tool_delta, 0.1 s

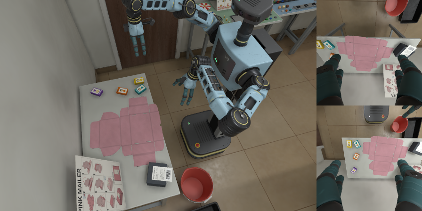R -110 654 764, 0 100 0, 27 0 -96, 112, tips 19 -66 131, 19 66 131, -19 66 131, -19 -66 131. L 115 846 600, -33 94 -9, 27 0 -96, 112, tips 19 66 131, 19 -66 131, -19 -66 131, -19 66 131. Base. Camera 2016, -1 85 53, 100 1 0

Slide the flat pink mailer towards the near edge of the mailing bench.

R500499500500500500500 L500499500 B540499498
